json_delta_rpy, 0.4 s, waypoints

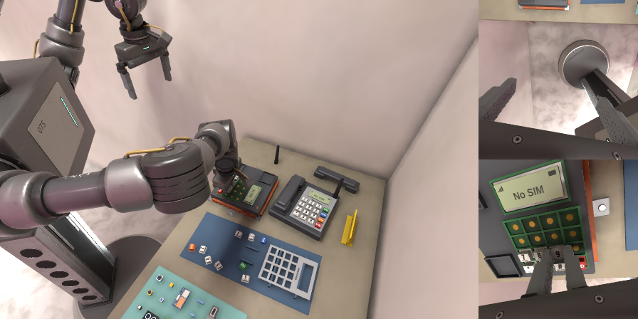R 559 -55 57, 5 21 -98, -61 -77 -19, 16. L 375 71 394, 0 0 -100, -76 -65 0, 110. Base. Camera 495 -614 754, 12 69 -71, 98 -19 -1

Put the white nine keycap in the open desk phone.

{"right": {"position": {"x": 0.1, "y": -0.9, "z": -0.5}, "rotation": {"roll": -0.1, "pitch": 0.0, "yaw": -0.1}, "grip": 0.20}, "left": {"position": {"x": 0.2, "y": -0.6, "z": 0.0}}}
